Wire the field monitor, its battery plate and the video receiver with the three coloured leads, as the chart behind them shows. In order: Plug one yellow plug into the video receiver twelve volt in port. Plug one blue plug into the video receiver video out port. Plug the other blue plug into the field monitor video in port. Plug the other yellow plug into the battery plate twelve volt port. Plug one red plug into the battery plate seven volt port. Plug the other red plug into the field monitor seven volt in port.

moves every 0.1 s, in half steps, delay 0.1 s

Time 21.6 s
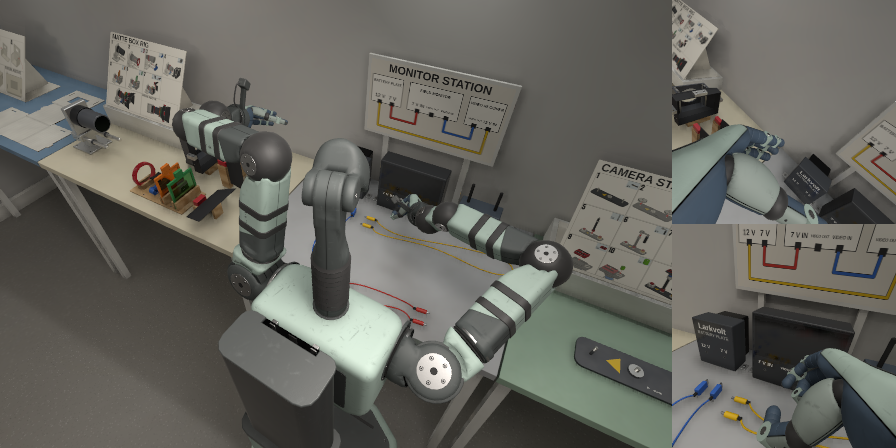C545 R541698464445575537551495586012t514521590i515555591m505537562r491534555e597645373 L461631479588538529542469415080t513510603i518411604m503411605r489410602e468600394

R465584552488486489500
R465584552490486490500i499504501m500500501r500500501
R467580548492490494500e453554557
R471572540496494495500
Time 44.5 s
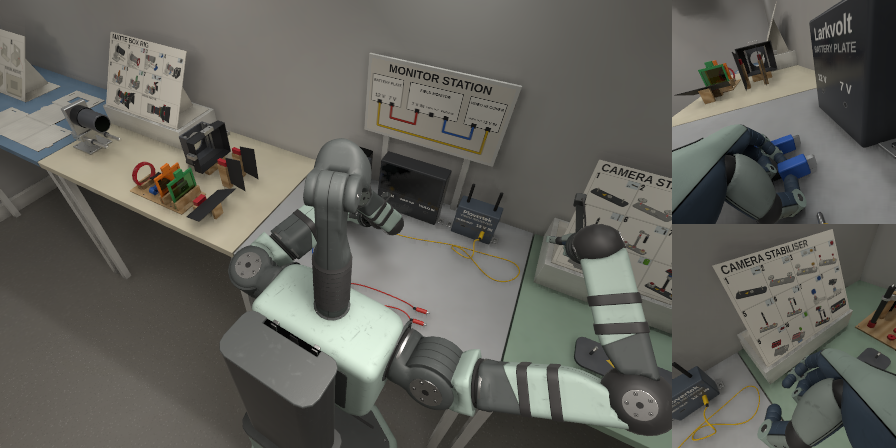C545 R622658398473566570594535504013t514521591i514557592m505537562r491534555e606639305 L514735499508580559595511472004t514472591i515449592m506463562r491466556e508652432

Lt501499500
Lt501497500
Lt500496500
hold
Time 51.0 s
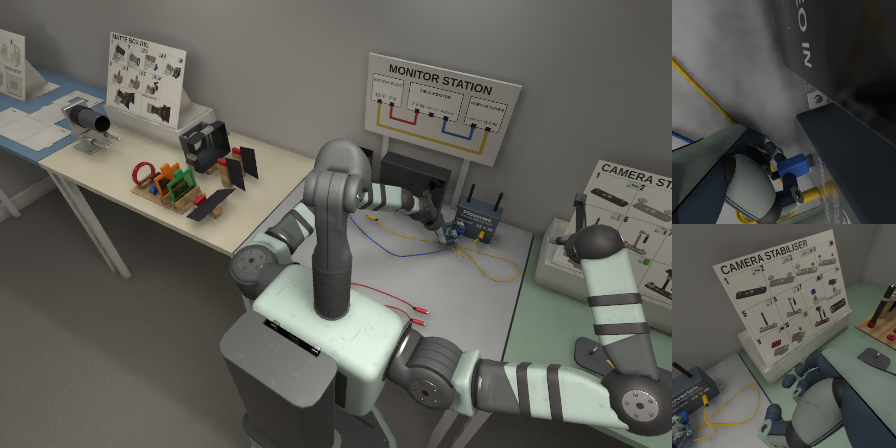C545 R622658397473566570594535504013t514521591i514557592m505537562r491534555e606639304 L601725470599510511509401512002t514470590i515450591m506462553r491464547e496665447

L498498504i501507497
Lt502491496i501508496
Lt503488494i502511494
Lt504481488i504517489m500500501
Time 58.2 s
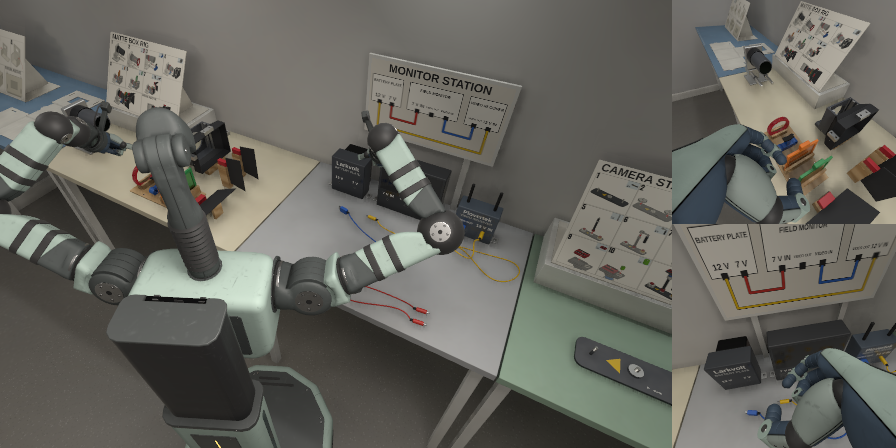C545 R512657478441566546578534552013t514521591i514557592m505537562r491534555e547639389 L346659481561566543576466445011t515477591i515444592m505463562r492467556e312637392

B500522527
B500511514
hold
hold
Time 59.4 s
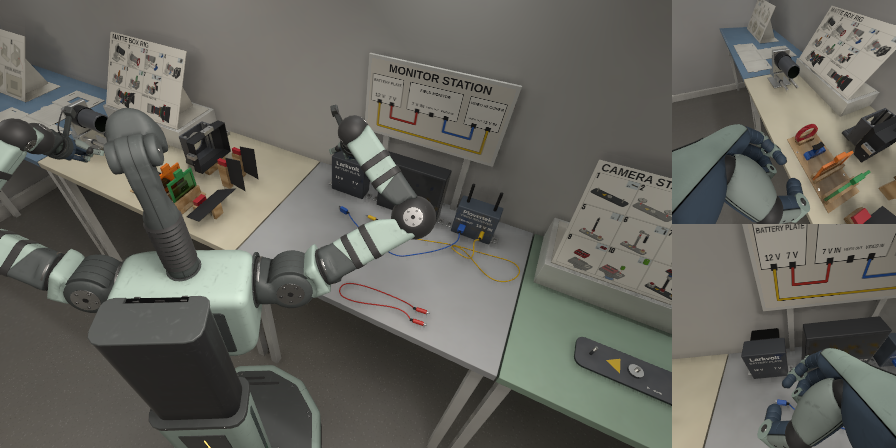C545 R501659482438566542575535556013t514521591i514557592m505537562r491534555e540640396 L335658477559567546579466449011t515477591i515444592m505463562r492467556e304637386

R507564512504494492500
R511580517505492488500
R514588517506492485500
R514592517507490484500
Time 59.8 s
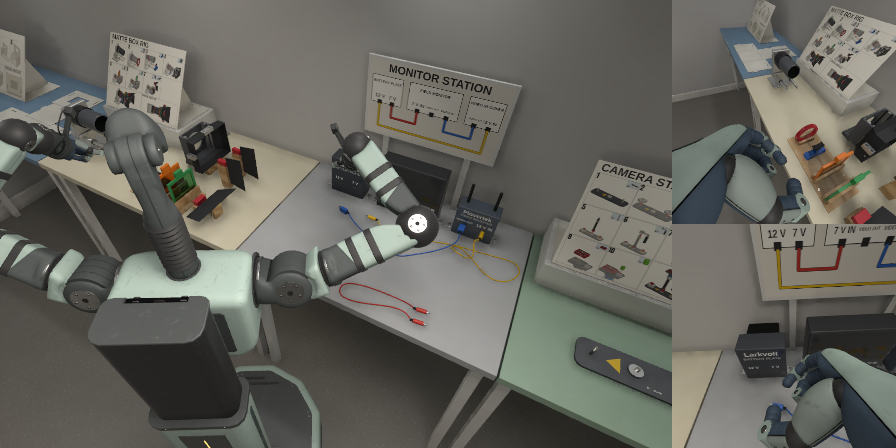C545 R503676486442570541575526561015t514520591i514558592m505537562r491534555e543649397 L335658477559567546579466449011t515477591i515444592m505463562r492467556e304637386

R511592517507488484500
R511592517506488482500
R512592518506488482500
R512592518507490484500
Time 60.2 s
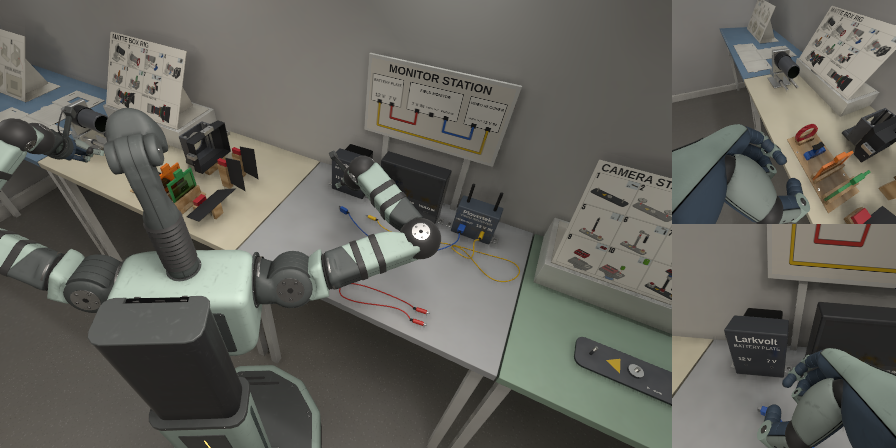C545 R506697491448576539571514569015t514520591i514558592m505537562r491534555e546658397 L335658477559567546579466449011t515477591i515444592m505463562r492467556e304637386

R512594518507490484500
R511592517507490484500
R508586516507492486500
R504576515505494491500
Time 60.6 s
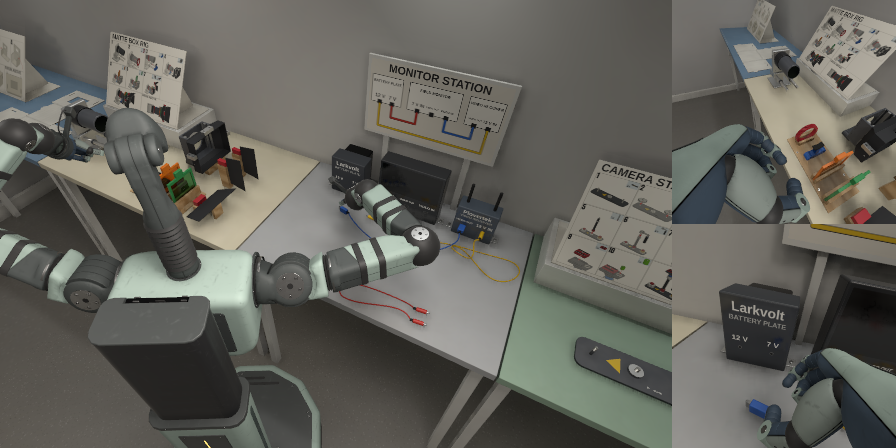C545 R508718495454580539567502574015t514520591i514558592m505537562r491534555e547664398 L335658477559567546579466449011t515477591i515444592m505463562r492467556e304637386

R499556511
R495536507
R495516504
R497504500500500500500
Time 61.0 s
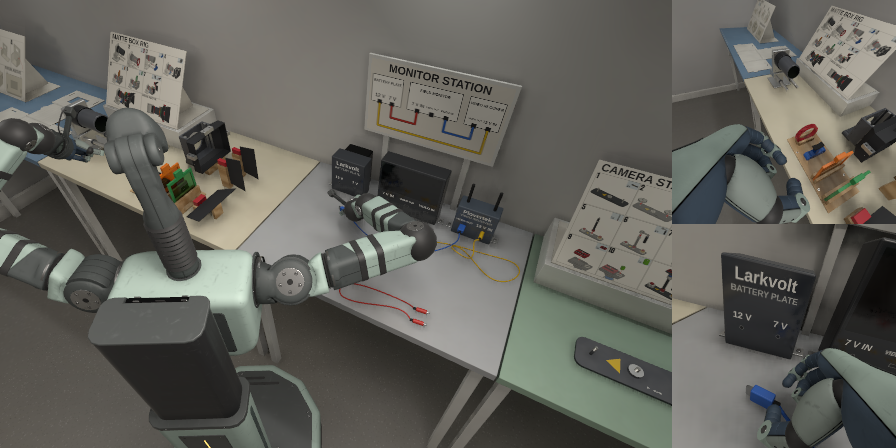C545 R508727497455580539566500575015t514520591i514558592m505537562r491534555e546664402 L335658477559567546579466449011t515477591i515444592m505463562r492467556e304637386

R499498498
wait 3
R502498499
hold
hold
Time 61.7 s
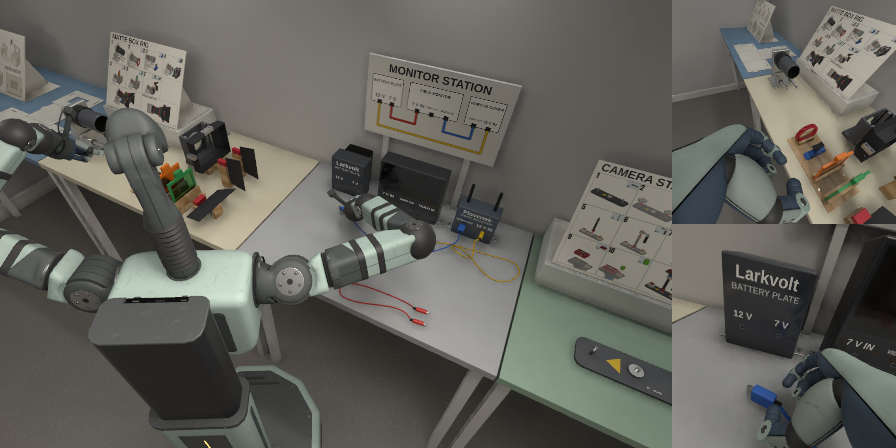C545 R508727498455580539566500575015t514520591i514558592m505537562r491534555e545664402 L335658477559567546579466449011t515477591i515444592m505463562r492467556e304637386

hold
R499504506505502496500
R496510514508506494500
R494514515509510492500
R493516514511510491500
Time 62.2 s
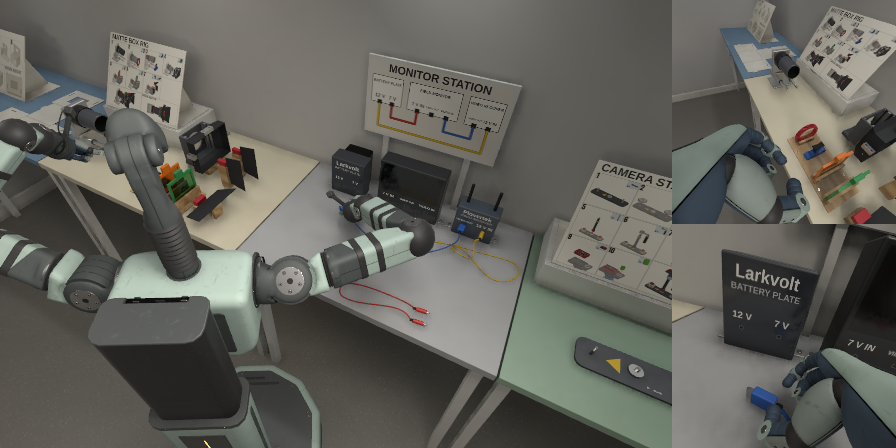C545 R508729500459580543568495573015t514520591i514558592m505537562r491534555e544662407 L335658477559567546579466449011t515477591i515444592m505463562r492467556e304637386

R496518508508508494500
R498518504505504496500
R500516500
R500512497
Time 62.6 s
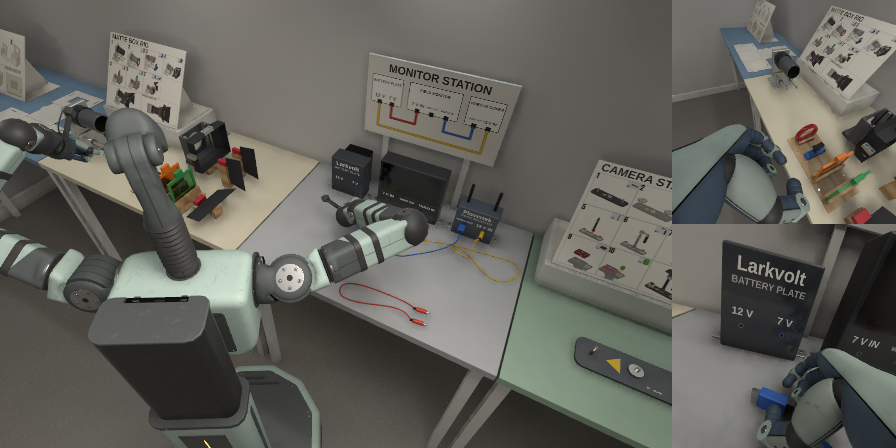C545 R507733502465580549571489569015t514520591i514558592m505537562r491534555e542662411 L335658477559567546579466449011t515477591i515444592m505463562r492467556e304637386

R502506499
hold
hold
Rt500502500i500498500
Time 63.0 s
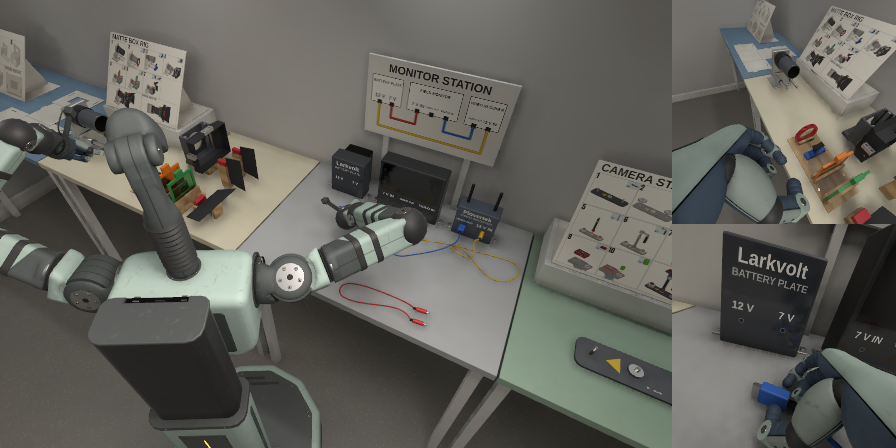C545 R507734502465579549571489569015t514520591i514558592m505537562r491534555e542662412 L335658477559567546579466449011t515477591i515444592m505463562r492467556e304637386

Rt500505500i500495500
hold
Ri500495500
Ri501495500
Rt500502500i500495500
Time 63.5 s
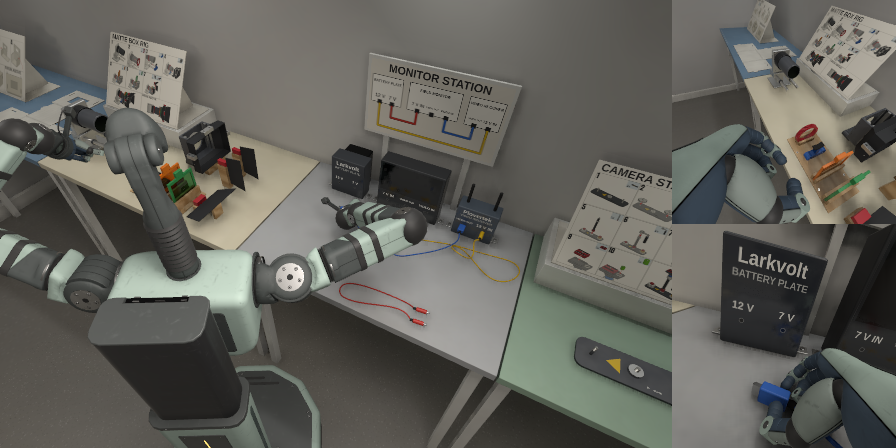C545 R507734502465579549571489569007t514525591i515553592m505537562r491534555e542662412 L335658477559567546579466449011t515477591i515444592m505463562r492467556e304637386

Rt500502500i500495500
Rt501503500i501495500
Rt500499499i500499499
Rt501501498i501497497m500500499
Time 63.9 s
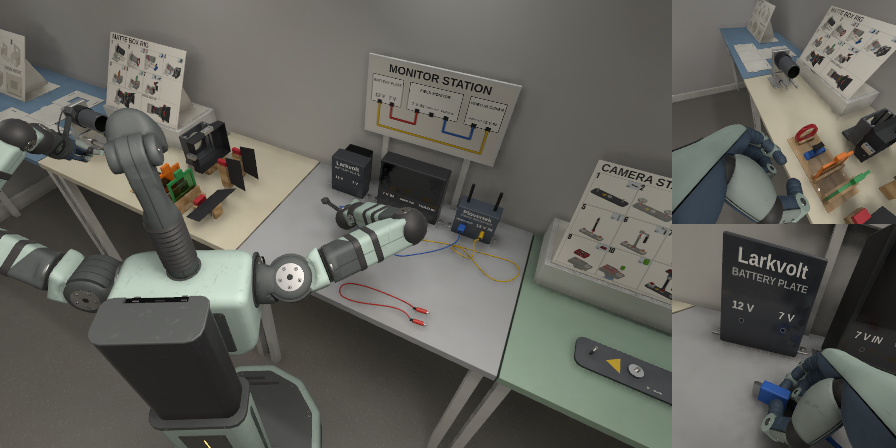C545 R507734502465579549571489569003t515526591i515548593m505537562r491534555e542662412 L335658477559567546579466449011t515477591i515444592m505463562r492467556e304637386

Rt501504497i501495496m500500497r500500498
Rt501506497
Rm500500497r500500497
R499502498t500506498i501494498m500500497
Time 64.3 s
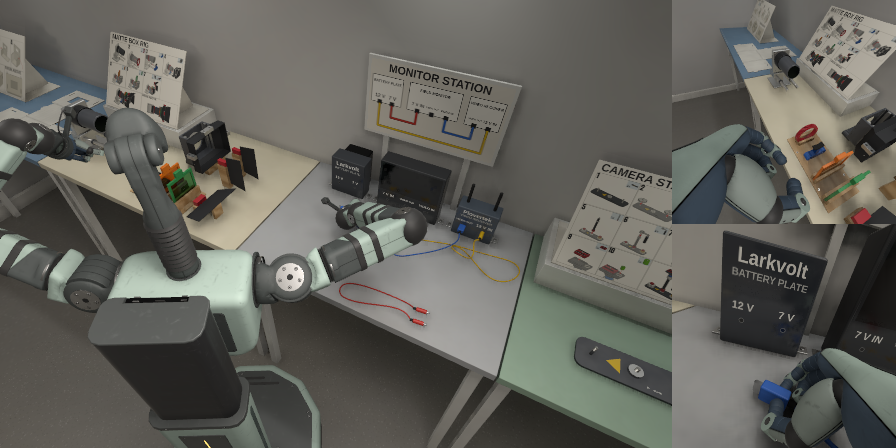C545 R507734502465579549571489569003t515526590i516547591m505537559r491534553e542662412 L335658477559567546579466449011t515477591i515444592m505463562r492467556e304637386

R499506498r500500498
R500508497t500507498m500500497r500500498
R500510497
R500502497i501493497m500500498r500501498
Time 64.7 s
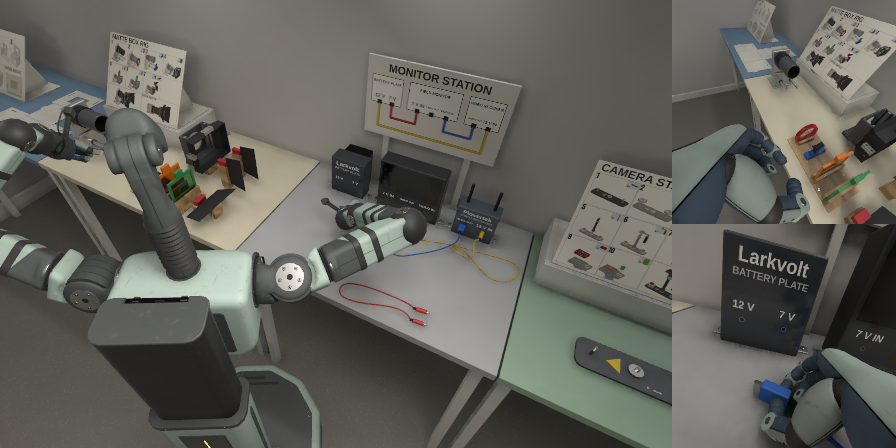C545 R507735502464579550571489569003t515527590i516547591m505537556r491534551e541662412 L335658476559567546579466449011t515477591i515444592m505463562r492467556e304637386

R500492497m500500498r500501498
R500482497
R500474497m500501498r500501498
R500468497e504496492
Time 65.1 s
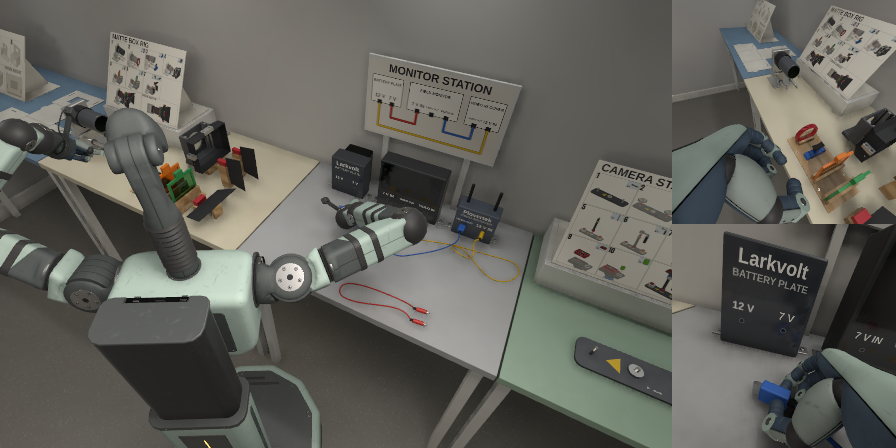C545 R507733502464580549571489569003t514526591i515547592m505537554r491535549e542662411 L335658477559567546579466449011t515477591i515444592m505463562r492467556e304637386

R500468500e504498492
R500480500
hold
hold
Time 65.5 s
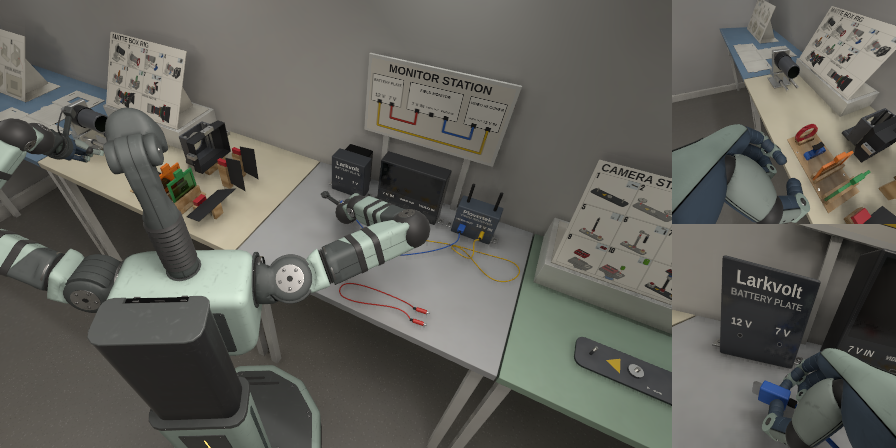C545 R507728502465580549571489569004t514526591i515547592m505538553r491536547e543661409 L335658477559567546579466449011t515477591i515444592m505463562r492467556e304637386

hold
R517490489500502503500t501508496i501492496r500501500
R535484479498506510500t502510495i502491495
R541484477497512518500
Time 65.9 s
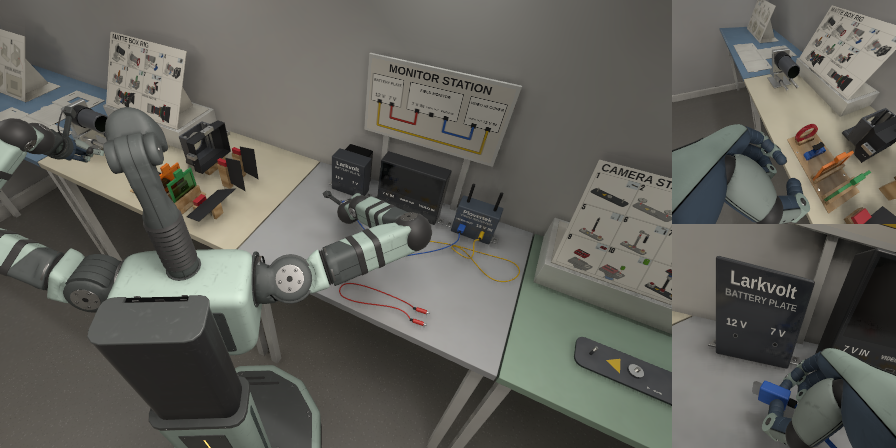C545 R511726500463579549573492568003t514526591i516547592m505538553r491536547e545664404 L335658477559567546579466449011t515477591i515444592m505463562r492467556e304637386

R542486478495516525500t501511495i502490494
R539488481493516529500t501511495
R532490482493518529500
R532490482493518529500
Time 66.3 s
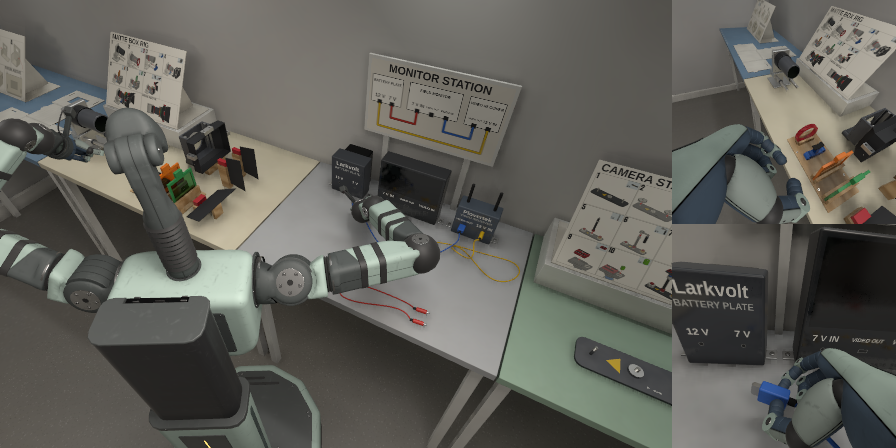C545 R519724496453572551581511558003t514527591i517546592m505538553r491537547e548670395 L335658477559567546579466449011t515477591i515444592m505463562r492467556e304637386

R532488482494518531500
R533490480493518529500
R533492480493518529500
R532492482493518529500
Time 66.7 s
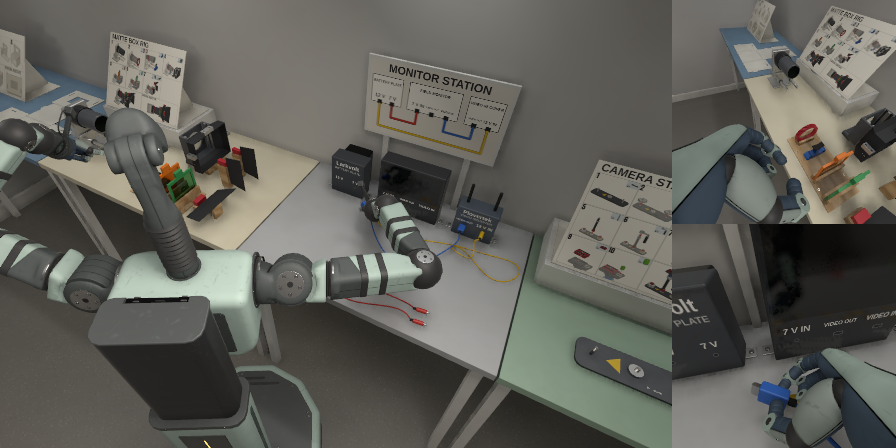C545 R526721492445563555583533546003t514527591i517546592m505538553r491537547e549676389 L335658477559567546579466449011t515477591i515444592m505463562r492467556e304637386

R532492482493518529500
R532492482493518529500
R532492482494518531500
R532494482494518531500
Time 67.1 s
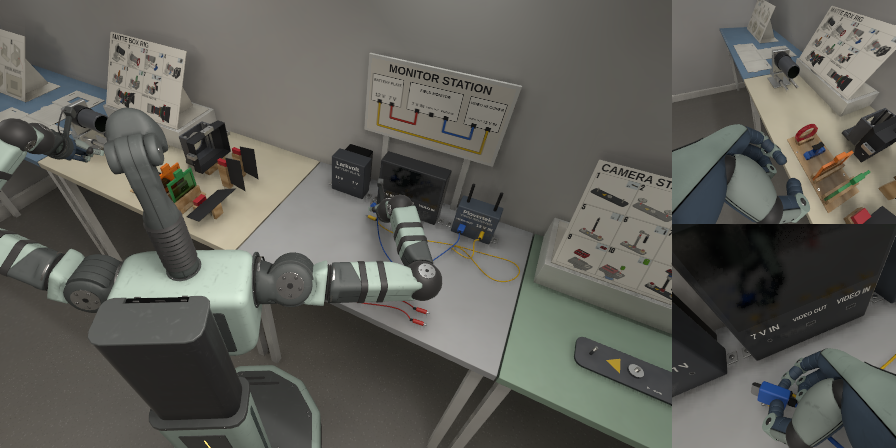C545 R533719489439552560578554532003t514527591i517546592m505538553r491537547e549681385 L335658477559567546579466449011t515477591i515444592m505463562r492467556e304637386

R530496480493518529500
R530496480493518529500
R530496480493518529500
R532496482495518528500
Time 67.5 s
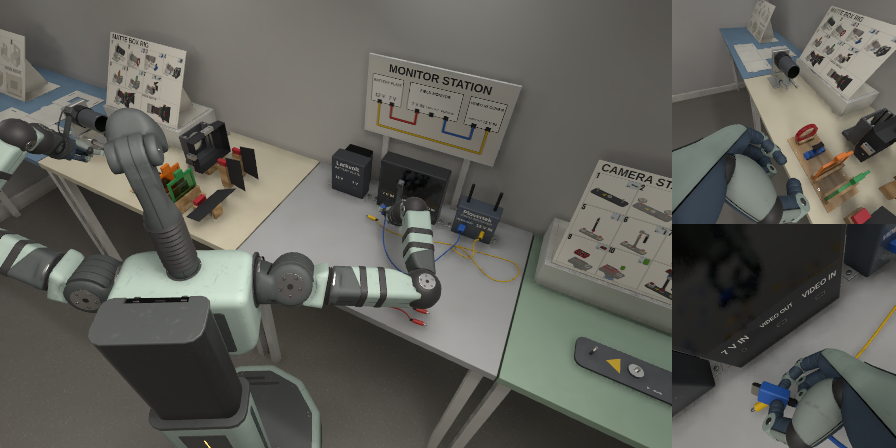C545 R540719485437541567567572519003t514527591i517546592m505538553r491537547e548684382 L335658477559567546579466449011t515477591i515444592m505463562r492467556e304637386

R533498480493518529500
R530500480493518529500
R530502480493518529500t503511495
R530502480494518531500
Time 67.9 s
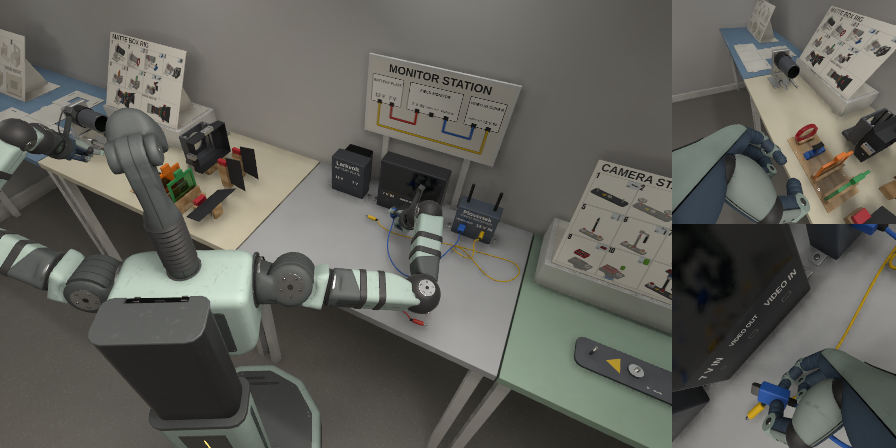C545 R547718481439530573551586507003t514527591i517546592m505538553r491537547e548686381 L335658477559567546579466449011t515477591i515444592m505463562r492467556e304637386

R530504480494518531500
R530504480495518528500e501498494
R530504480493518529500e500496497
R530506483493518529500e500494500
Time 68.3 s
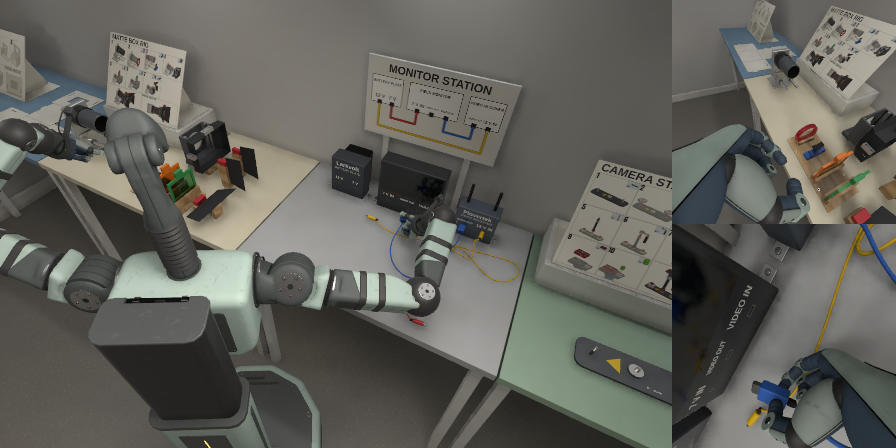C545 R554719477444520580529596497003t515526591i517546592m505538553r491537547e548686379 L335658477559567546579466449011t515477591i515444592m505463562r492467556e304637386

R531506484493518529500
R533508483493518529500
R534510488495518528500
R532516510495516525500
